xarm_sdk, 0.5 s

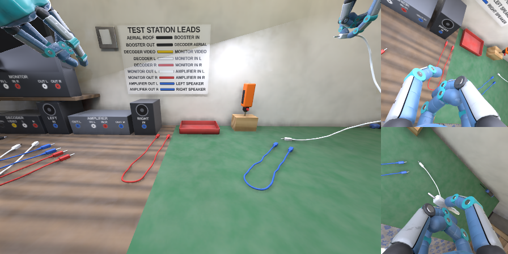R 596 -444 1183, 34 -21 -92, -15 -97 17, 0, tips 0 15 99, 10 0 121, 0 -15 77, -10 0 121. L 472 244 1099, 62 -22 -75, 70 -26 66, 0, tips 0 -15 98, 15 0 123, 0 15 77, -15 0 123. Base. Head 0 20. Camera 170 0 1059, 94 0 -35, 0 -100 0
right.set_servo_cartesian([596.2, -443.5, 1183.4, 169.7, -21.0, -5.1])
right.set_gripper_position(0)
right.move_thumb(0.0, 14.9, 98.8)
right.move_index(10.0, 0.0, 121.2)
right.move_middle(0.0, -14.6, 77.4)
right.move_ring(-10.0, 0.0, 121.2)
left.set_servo_cartesian([472.0, 244.2, 1098.6, 138.5, -0.2, 69.9])
left.set_gripper_position(0)
left.move_thumb(0.0, -14.6, 98.4)
left.move_index(14.8, 0.0, 123.3)
left.move_middle(0.0, 15.1, 76.9)
left.move_ring(-14.8, 0.0, 123.3)
base.move(0.0, 0.0, 0.0)
head.move(0.1, 20.1)

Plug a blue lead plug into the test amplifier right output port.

right.set_servo_cartesian([598.4, -437.5, 1307.5, 175.6, -36.9, -19.1])
right.move_thumb(0.0, 23.7, 85.3)
right.move_index(-6.6, 0.0, 110.7)
right.move_middle(0.0, -17.4, 79.7)
right.move_ring(6.5, 0.0, 110.7)
left.set_servo_cartesian([472.1, 244.3, 1098.6, 138.6, -0.2, 69.9])
left.move_thumb(0.0, -23.2, 85.0)
left.move_index(15.3, 0.0, 122.7)
left.move_middle(0.0, 17.3, 79.3)
left.move_ring(-15.3, 0.0, 122.7)
